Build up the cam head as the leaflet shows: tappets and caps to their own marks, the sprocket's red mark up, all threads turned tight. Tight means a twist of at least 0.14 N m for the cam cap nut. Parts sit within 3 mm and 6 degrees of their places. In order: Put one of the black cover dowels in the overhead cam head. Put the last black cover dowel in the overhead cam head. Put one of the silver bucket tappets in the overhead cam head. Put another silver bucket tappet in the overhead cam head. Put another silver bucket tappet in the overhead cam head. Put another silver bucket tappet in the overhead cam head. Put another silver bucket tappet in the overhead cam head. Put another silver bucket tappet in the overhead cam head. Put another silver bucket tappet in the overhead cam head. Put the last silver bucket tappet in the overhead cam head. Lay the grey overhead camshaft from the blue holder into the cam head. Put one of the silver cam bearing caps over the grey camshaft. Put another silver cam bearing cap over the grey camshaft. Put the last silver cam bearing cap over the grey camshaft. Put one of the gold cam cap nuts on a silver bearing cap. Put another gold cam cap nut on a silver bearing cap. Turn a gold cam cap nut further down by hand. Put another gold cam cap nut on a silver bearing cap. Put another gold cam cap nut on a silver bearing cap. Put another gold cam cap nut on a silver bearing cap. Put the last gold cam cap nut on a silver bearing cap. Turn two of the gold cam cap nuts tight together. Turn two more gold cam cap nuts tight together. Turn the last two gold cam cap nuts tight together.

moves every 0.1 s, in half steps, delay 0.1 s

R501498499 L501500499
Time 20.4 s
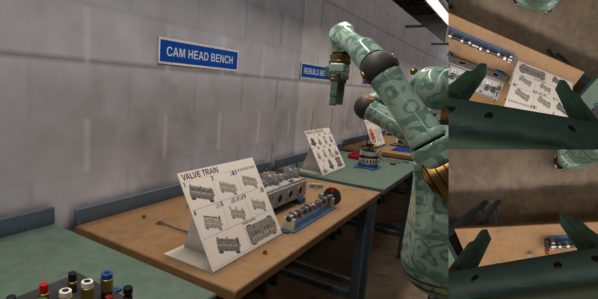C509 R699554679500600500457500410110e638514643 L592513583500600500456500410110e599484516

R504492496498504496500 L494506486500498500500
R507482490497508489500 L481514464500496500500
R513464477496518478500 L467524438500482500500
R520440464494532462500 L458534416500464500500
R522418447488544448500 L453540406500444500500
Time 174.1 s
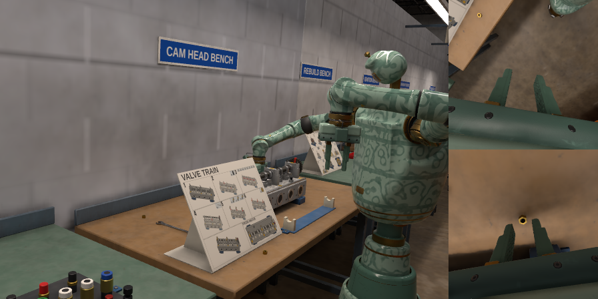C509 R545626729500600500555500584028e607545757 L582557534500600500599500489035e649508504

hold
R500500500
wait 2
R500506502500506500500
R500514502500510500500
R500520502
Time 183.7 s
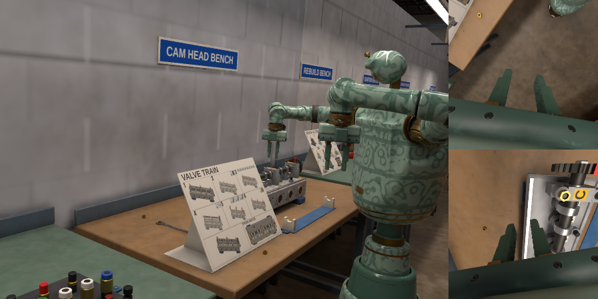C509 R559585721499600498597501475027e618532767 L582557534500600500599500489035e649508504

R435530493502402508500
R437530492502400510500
R437530492502400510500e463504474
R437532492504402509500e460502470
R437532492505402511500
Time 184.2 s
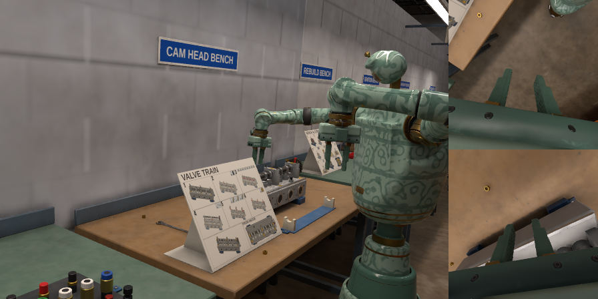C509 R541593719495600496576506564028e607535760 L582557534500600500599500489035e649508504

R439534494504402509500
R441536495505402511500
R441542493507400511500
R441550493507402513500
R443558493507406513500
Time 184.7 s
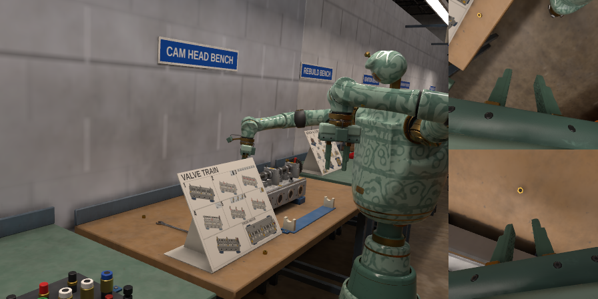C509 R524604717491599494492505600028e596538750 L582557534500600500599500489035e649508504

R452574495506428509500
R462584496504456507500
R479574499501480506500
R494554501
R500528502500500502500
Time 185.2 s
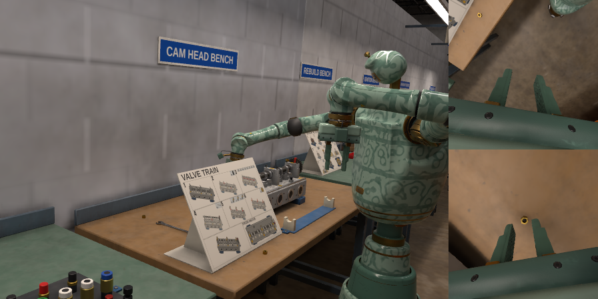C509 R514623715489599492448501585028e588547736 L582558534500600500599500489035e649509504

R502508501
hold
R500500500
hold
hold
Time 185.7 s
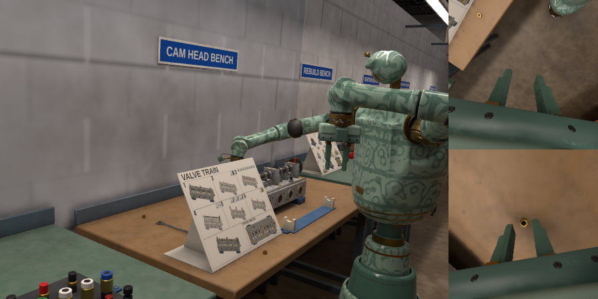C509 R514626716488599493448500585028e588549735 L582557534500600500599500489035e649508504

R500506500500498500500
R500514500500496500500
R502520501
R502520501
R502520500
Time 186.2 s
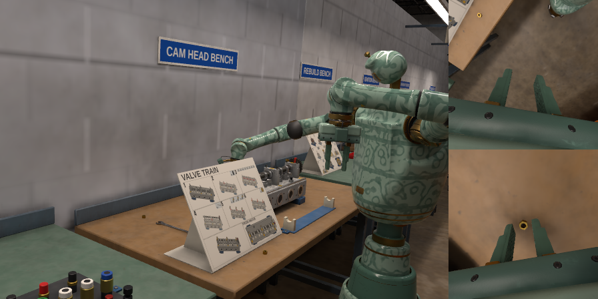C509 R514629716488599492446500584028e588550734 L582557534500600500599500489035e649508504

R500516500
R500508500
hold
hold
R500500500500500500472
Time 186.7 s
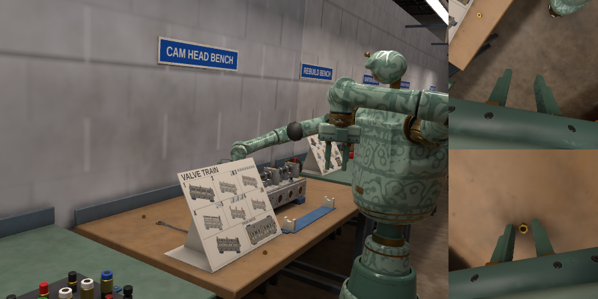C509 R514632716488599492446500584028e587552732 L582557534500600500599500489035e649508504

hold
hold
hold
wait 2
R502472500
R502442500
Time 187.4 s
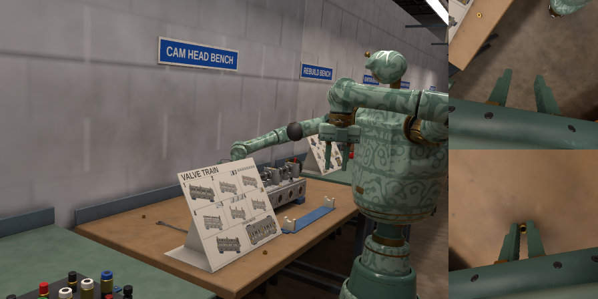C509 R514632715489599492446500584012e587552731 L582558534500600500599500489035e649508504

R507412496500496500500
R516398488500486500500
R527400475500458498500
R537414465500426498500
R542430459500410498500
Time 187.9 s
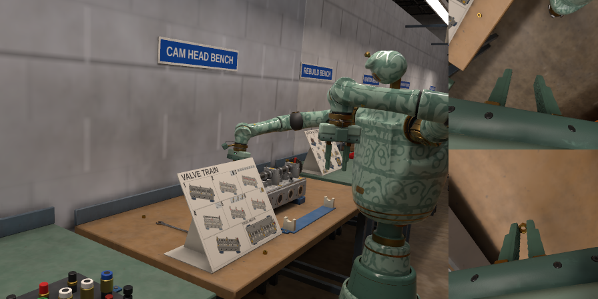C509 R518607711490599490428499570012e590540742 L582557534500600500599500489035e649508504

R544444459500406498500
R546452459501404498500
R549454456500402498500
R551458455500402498500
R551462455500404498500
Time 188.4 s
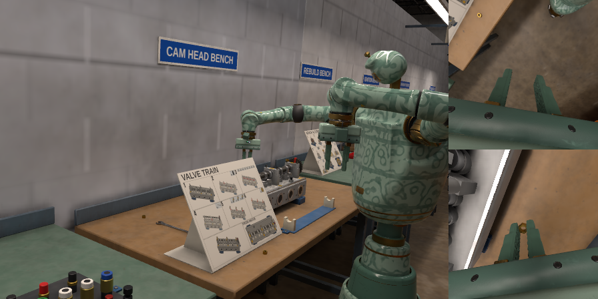C509 R530593700501599486401499486012e591531745 L582557534500600500599500489035e649508504

R553462453500404498500
R553464453500404498500
R556464450500414498500
R556466450500432498500
R542486461500458498500
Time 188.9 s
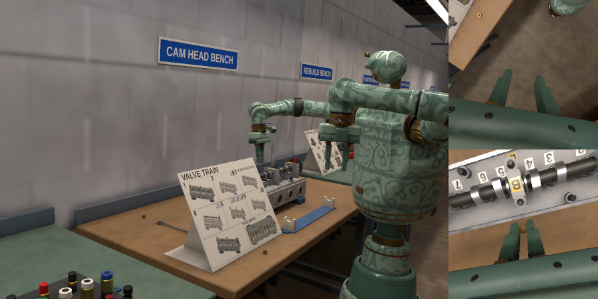C509 R545583687511599492445500417012e589523743 L582557534500600500599500489035e649508504

R527506475500482498500
R514510489
hold
hold
hold
hold
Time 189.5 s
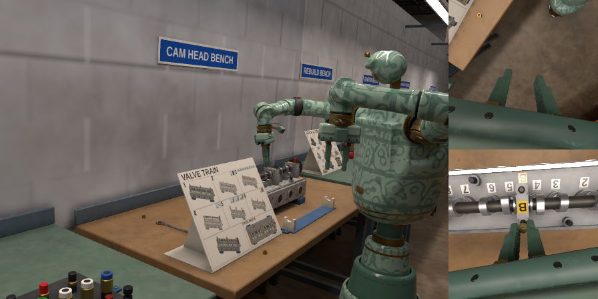C509 R550583682513599494456500410012e588522742 L582557534500600500599500489035e649508504

R502502500
R502504500
R502504500
R500506500
R500508500
R500510500
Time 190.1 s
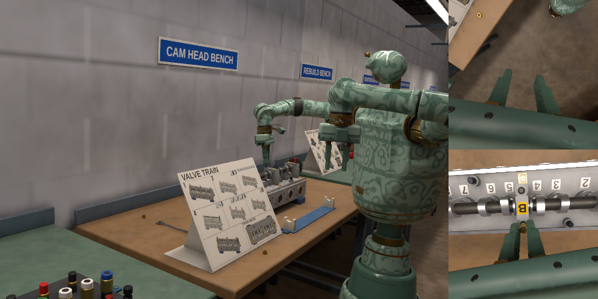C509 R550584682513599494456500410012e588523742 L582557534500600500599500489035e649508504

R502510500
R500510500
R500506500
hold
hold
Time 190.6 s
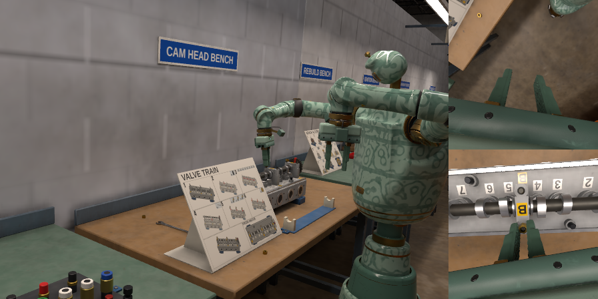C509 R550586682513599494456500410012e588524741 L582557534500600500599500489035e649508504

R500500500
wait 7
R500500500500500500510
hold
hold
hold
R502498500500500502500
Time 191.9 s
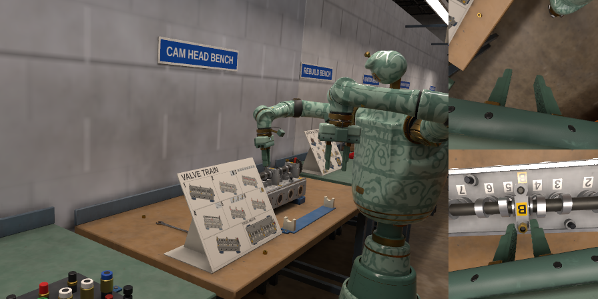C509 R550586682513599494456500410022e588524741 L582557534500600500599500489035e649508504

R500500500504500507500
R498502500508498515500
R500502500508500517500
R500502500506500515500
R500500502504500509500
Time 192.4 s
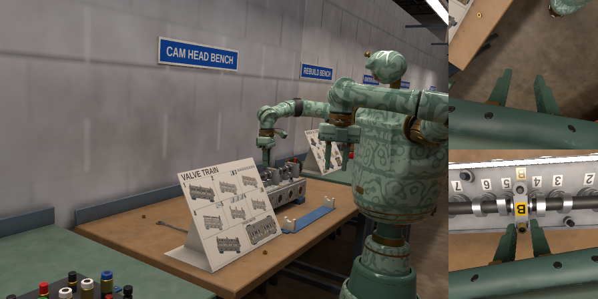C509 R550587682504600498457500410022e588523742 L582557534500600500599500489035e649508504

hold
hold
R500498500500500500478
hold
hold
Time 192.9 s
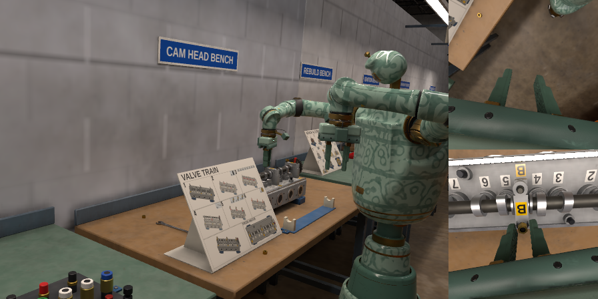C509 R550587682500600500456500410013e589523742 L582557534500600500599500489035e649508504

hold
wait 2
R500500498500548500500
R500500498500596500500
R500498498500612500500
R500498498500614500500
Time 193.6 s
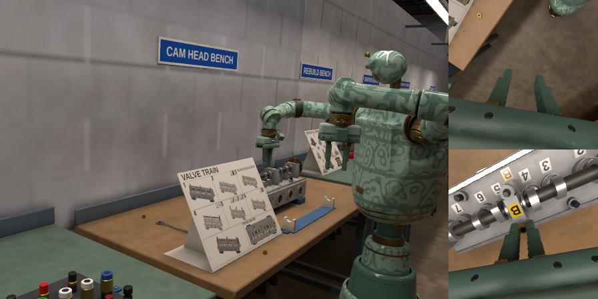C509 R550587682501600500421501439012e589525742 L582557534500600500599500489035e649508504

R500498498500614502500
R500498498500614502500
R500498498500616500500
R500498498498616500500
R500498498500614502500
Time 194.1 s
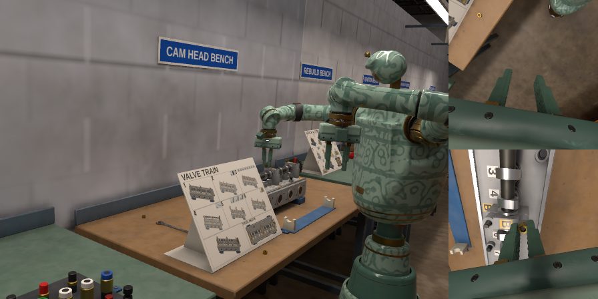C509 R550587682501600500409501542012e589529743 L582557534500600500599500489035e649508504

R500498498500614502500
R498498499500616502500
R498498499500614500500
R498498499500614502500
R498498499500614502500
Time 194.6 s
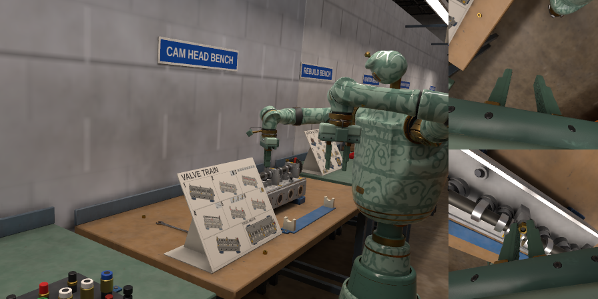C509 R550587682501600500495500600012e589535742 L582557534500600500599500489035e649508504

R498498499500614502500
R498498499500614500500
R498498500500614500500
R498498500500616502500
R498498500500616502500
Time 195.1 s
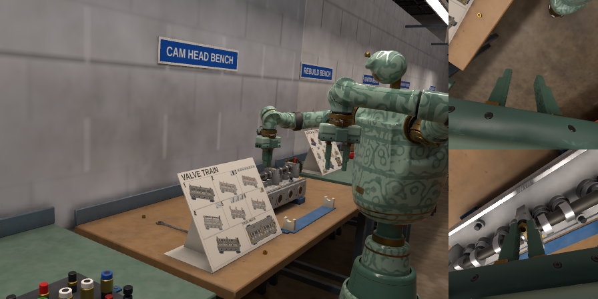C509 R550587682501600500587499550012e590541742 L582557533500600500599500489035e649508504

R498498500500614500500
R498498500500614500500e500506498
R498498500500614502500
R498498500500614502500
R498498500500606500500
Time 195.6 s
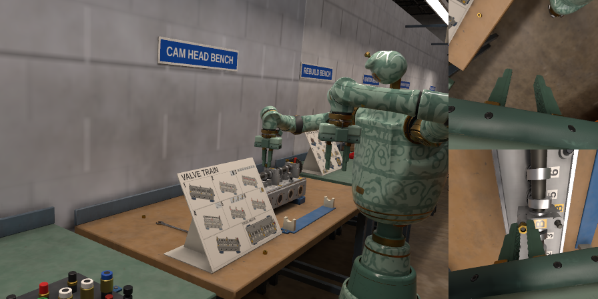C509 R550587682500600500584500446012e590545741 L582557534500600500599500489035e649509504

R500498500500566500500
hold
R500498500500504500500
hold
R500498500500500500510
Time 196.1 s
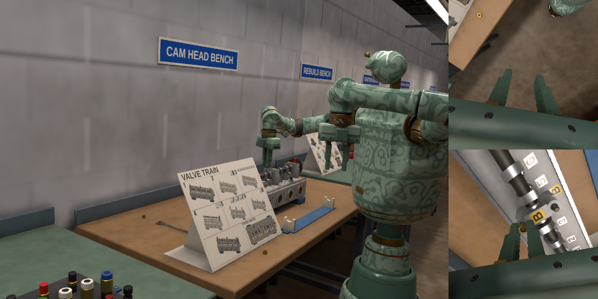C509 R550587682501600500556500417012e591548740 L582557534500600500599500489035e649509504

hold
R500498500
hold
R502498500500498500500
R502484500500490500500
R500472502500478500500
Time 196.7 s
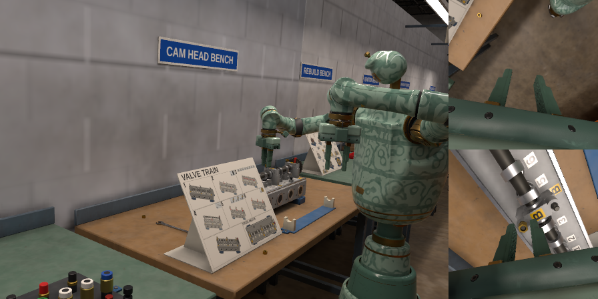C509 R550587682501600500557500418022e590548739 L582557534500600500599500489035e649509504

R500476502500448500500
R502486500500416500500
R502492500498404500500
R500492500498402500500
R500492500500402500500
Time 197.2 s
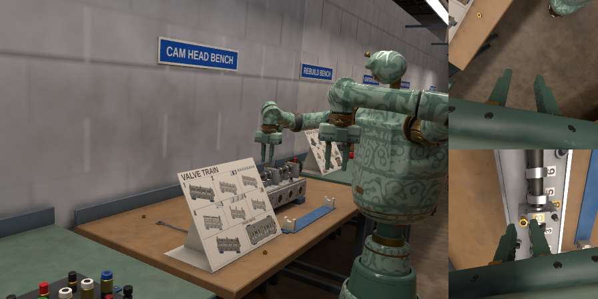C509 R550582682501600500593499462022e589541741 L582557534500600500599500489035e649509504

R500492500500402500500
R500490500500406500500
R503486503500414500500
R505476521500446500500
R508462543
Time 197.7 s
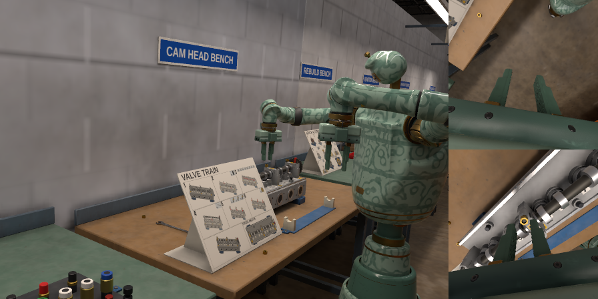C509 R550580682501600500587499550022e589534742 L582557534500600500599500489035e649509504

R512444567
R513432583
R516432585500500500500
R514438577
R510450561
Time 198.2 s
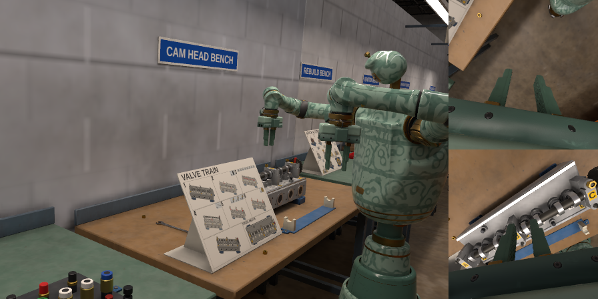C509 R553565700500600500582500557022e599525754 L582557534500600500599500489035e649509504

R508464541
R505482521
hold
hold
hold
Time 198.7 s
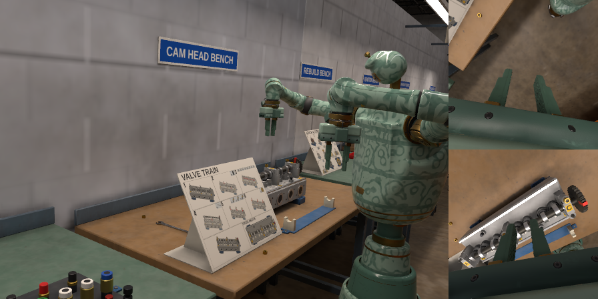C509 R554557710500600500583500556022e605521759 L582557534500600500599500489035e649509504

hold
hold
R502500501
hold
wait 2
B500501498
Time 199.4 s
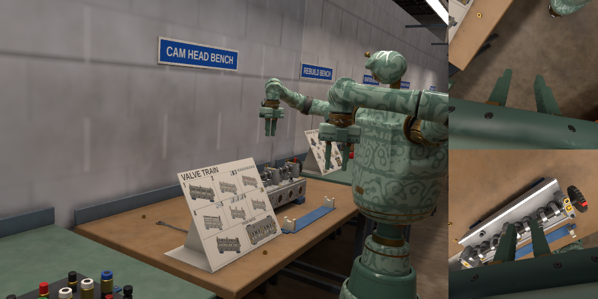C509 R555557710501600500583500556022e605521759 L582557534500600500599500489035e649509504

B500504494
R500498500 B500508488
B500512481
B501516474
B501520467
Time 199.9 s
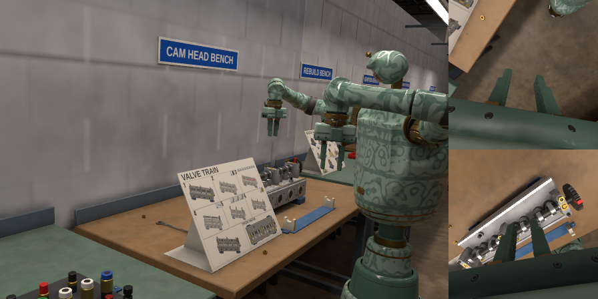C509 R558557712501600500585500552022e609521758 L578557534500600500599500484035e644509502

B501523461
B501527456
B502531450
B502534444
B502537440
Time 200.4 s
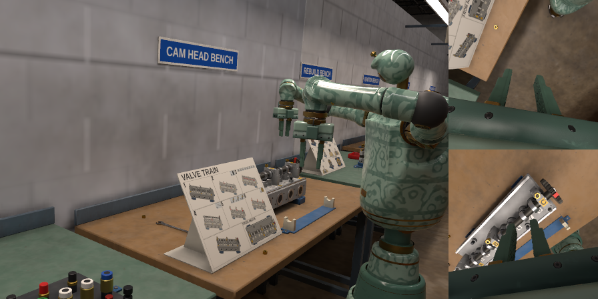C509 R573557716500600500593500537022e630521753 L562557537500600500595500467035e624509495

B503540435
B503542431
B503544428
B504546425
B504548422
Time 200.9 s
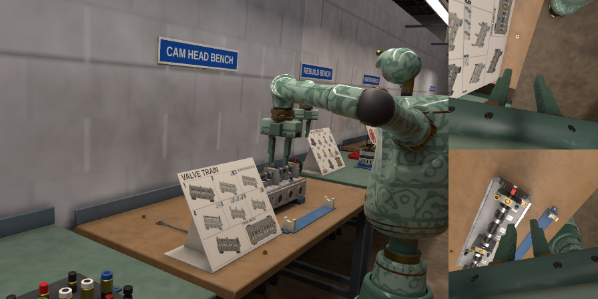C509 R597557716500600500599500512022e661521738 L540557547500600500583500444035e589509490

B504549419
B504550418
B504551417
B504550418
B505550418
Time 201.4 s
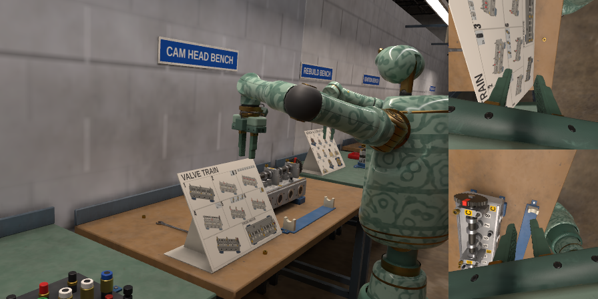C509 R625557709500600500598500480022e692521710 L518557566500600500561500421035e547509496

B505550418
B504549420
B504549421
B503546424
B503545426
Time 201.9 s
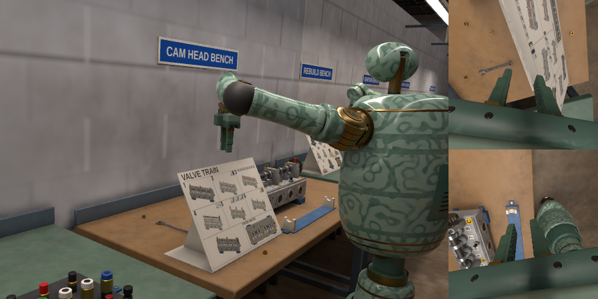C509 R648557694500600499587500451022e712521675 L502557590500600500534500406035e509509515

B503543430
B503540435
B503537439
B502535442
B502532448
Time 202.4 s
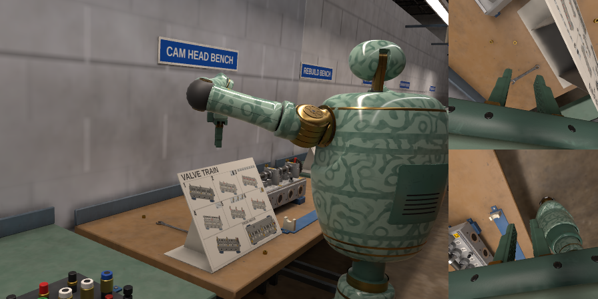C509 R663557677500600499572500430022e721521640 L496557614500600500509500400035e483509540

B502528454
B501525459
B501521466
B501518472
B500514478
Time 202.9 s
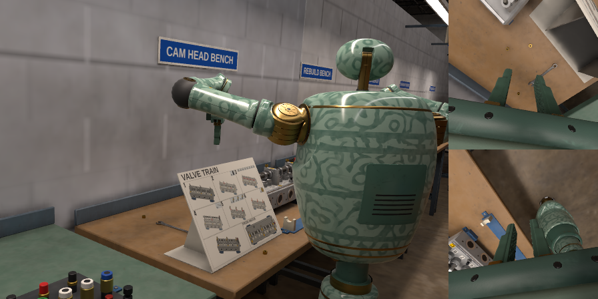C509 R670557664500600499560500420022e721521617 L495557628500600500493500400035e470509559

B500509485
B500505492
hold
hold
hold
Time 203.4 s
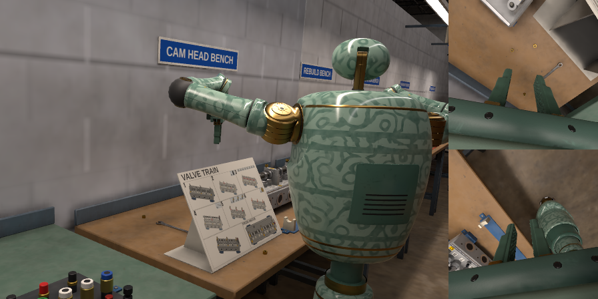C509 R672557661500600499557500418022e720521611 L495557632500600500489500401035e466509565

L500490492
L498488484500496500500
L497514470500480500500
L497546460500462500497
L495566462500438500500
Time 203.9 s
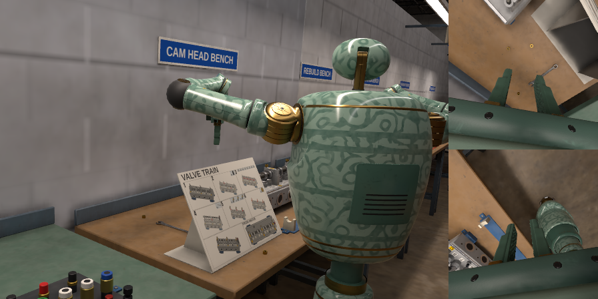C509 R672557661500600499557500418022e720521611 L495559627500600500500500400035e465510562

L495576470500418500497
L497578478500410500500
L499580486500406500500
L500580490500406500500
L498580492500408500500
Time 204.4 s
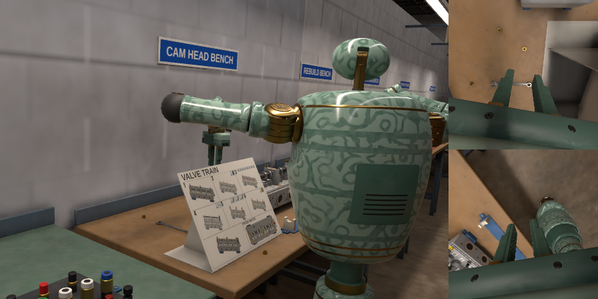C509 R672557661500600499557500418022e720521611 L494581621500600500572500431029e462520556

L499582496502408500500
L499586496502414500500e502520510
L500598498502436500500e501518514
L500606500502464502500
L498602500500484502500
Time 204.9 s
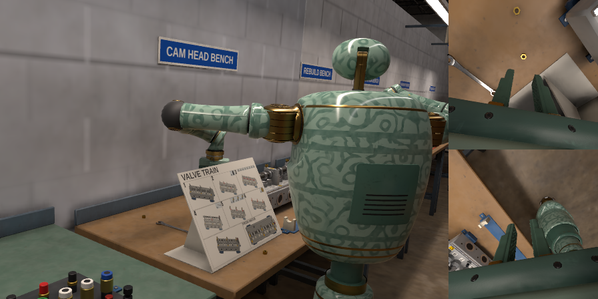C509 R672557660500600499557500418022e720521611 L494607620500600500600500497029e462526558

L498590500
L500568500
L500546500
L500524500
hold
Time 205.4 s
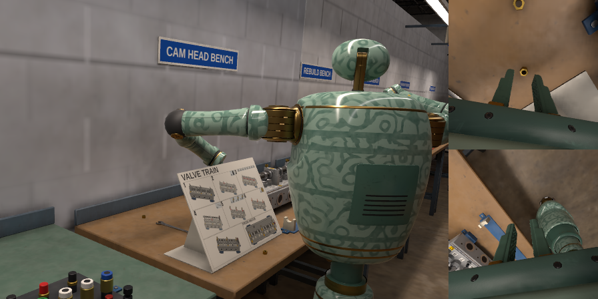C509 R672557661500600499557500418022e720522611 L494626620500600500600500501029e464534565

hold
hold
L500502500502514500500
L502504500502526500500
L502502498500528500500
L502502498500530500500
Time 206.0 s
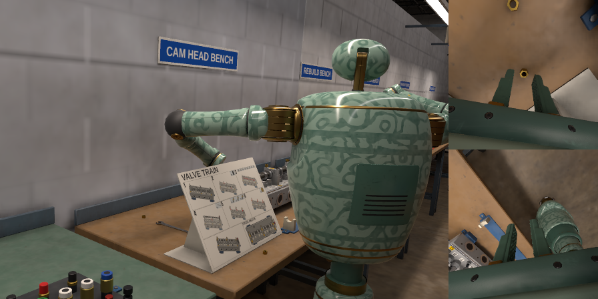C509 R672557661500600499557500418022e720522611 L494627620500600501600500491029e464534565

L502504498500530500500
L502504498500528500500
L500502498500528500500
L500504500500528500500
L500510500500516500500
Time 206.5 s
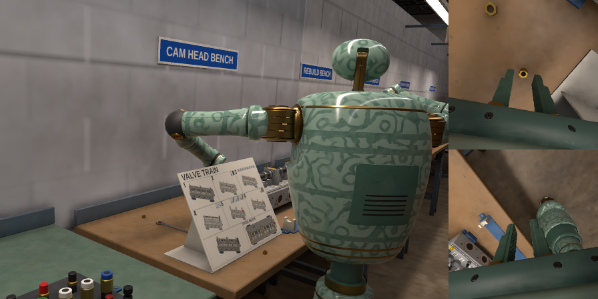C509 R672557661500600499557500418022e720522611 L494628619500600501593500464029e464534565

L502518498
L502518498
L500516500500500500500
hold
hold
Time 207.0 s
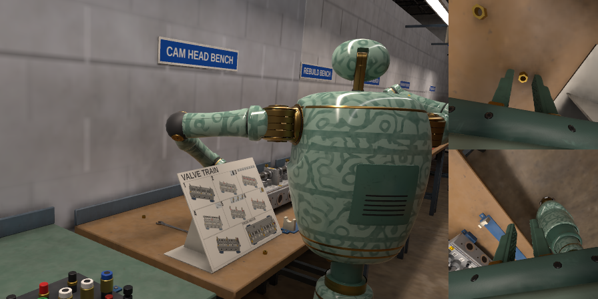C509 R672557661500600499557500418022e720522611 L494632619500600501590500457029e465536567

L500500498500500500470
hold
hold
L500498500
hold
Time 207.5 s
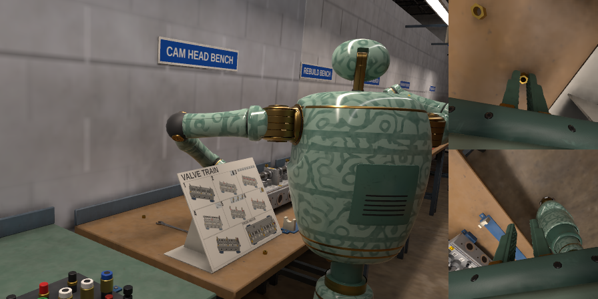C509 R672557661500600499557500418022e720522611 L494633619500600501590500457012e465536567

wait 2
L500474500
L502442500500498500500e495474485
L511416502500486500500e491464477
L520402506500468500500e494468483
L527408510500440498500e499476494
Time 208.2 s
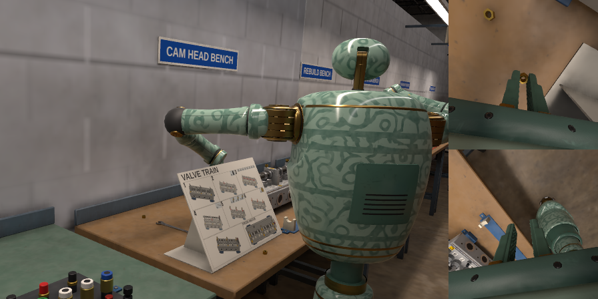C509 R672557661500600499557500418022e720521611 L495621620500600501592500461012e464531563

L532418513500414498500
L534430513500404498500
L536436514500404500500
L540440513498406500500
L542442515500406498500
